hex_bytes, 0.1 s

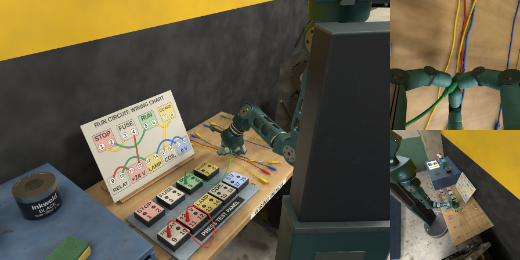R 124 713 1092, 0 87 50, 86 -25 44, 10, tips 0 -14 136, 10 6 135, -12 7 136. Base. Camera 757, -2 48 87, 100 4 0

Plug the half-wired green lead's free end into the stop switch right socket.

80277E7348297E07B3FFF80080080080080080080D7FA800800800800
